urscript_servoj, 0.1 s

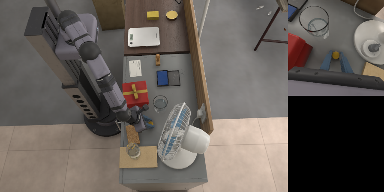R joints 59 71 68 41 41 -109, 441 -409 17, 43 13 -89, 30 -95 1, 30. Torso joints 911. Camera 465 -804 1162, -5 45 -89, 100 -1 -6
servoj([1.0341, 1.2435, 1.1910, 0.7205, 0.7211, -1.8945])
rq_move(194)
set_torso([0.911])

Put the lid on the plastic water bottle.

servoj([1.0367, 1.1781, 1.2289, 0.7006, 0.7424, -1.8704])
rq_move(255)
